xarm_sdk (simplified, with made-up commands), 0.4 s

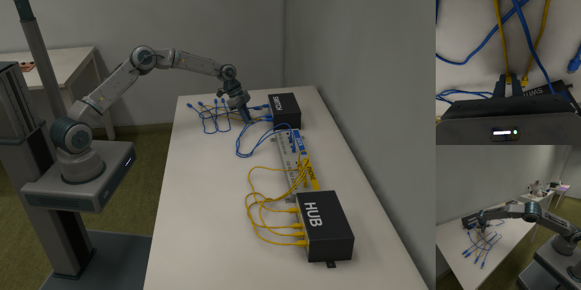R 616 432 17, 39 -14 -91, 33 94 0, 13. Base. Camera 851 -989 816, -22 81 -54, 98 21 -8
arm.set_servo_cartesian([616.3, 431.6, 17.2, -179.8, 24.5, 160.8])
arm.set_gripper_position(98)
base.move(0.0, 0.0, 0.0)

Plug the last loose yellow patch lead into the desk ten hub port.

arm.set_servo_cartesian([603.2, 411.4, 50.9, -179.7, 24.5, 159.4])
arm.set_gripper_position(0)
